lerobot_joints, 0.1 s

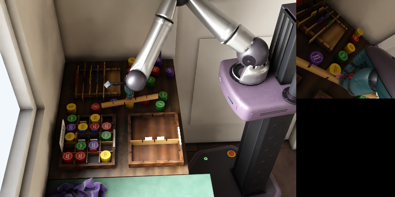R joints 37 60 52 102 94 -83 -32, 507 -115 113, 0 -3 -100, -8 -100 3, 0, tips 15 41 124, 16 53 125, 6 45 62, -10 43 56, -22 41 51. Torso joints 765. Base. Camera 687 1018 1287, -15 -68 -72, -98 22 0
{"j1.pos": 37.5, "j2.pos": 60.3, "j3.pos": 52.4, "j4.pos": 101.9, "j5.pos": 93.6, "j6.pos": -83.3, "j7.pos": -31.5, "grip.pos": 0, "thumb_x.pos": 14.8, "thumb_y.pos": 40.6, "thumb_z.pos": 123.8, "index_x.pos": 16.4, "index_y.pos": 53.2, "index_z.pos": 125.3, "middle_x.pos": 6.2, "middle_y.pos": 44.8, "middle_z.pos": 62.5, "ring_x.pos": -10.0, "ring_y.pos": 43.2, "ring_z.pos": 55.7, "little_x.pos": -21.7, "little_y.pos": 41.5, "little_z.pos": 51.2, "t1.pos": 764.7, "forward.pos": 0.0, "left.pos": 0.0, "turn_left.pos": 0.0}

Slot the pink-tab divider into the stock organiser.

{"j1.pos": 37.1, "j2.pos": 58.9, "j3.pos": 53.6, "j4.pos": 107.5, "j5.pos": 88.0, "j6.pos": -80.1, "j7.pos": -34.9, "grip.pos": 0, "thumb_x.pos": 18.1, "thumb_y.pos": 63.1, "thumb_z.pos": 113.5, "index_x.pos": 21.3, "index_y.pos": 29.3, "index_z.pos": 113.4, "middle_x.pos": 6.1, "middle_y.pos": 44.2, "middle_z.pos": 62.9, "ring_x.pos": -10.3, "ring_y.pos": 42.7, "ring_z.pos": 55.8, "little_x.pos": -21.2, "little_y.pos": 41.2, "little_z.pos": 51.5, "t1.pos": 764.7, "forward.pos": 0.0, "left.pos": -0.2, "turn_left.pos": 0.0}
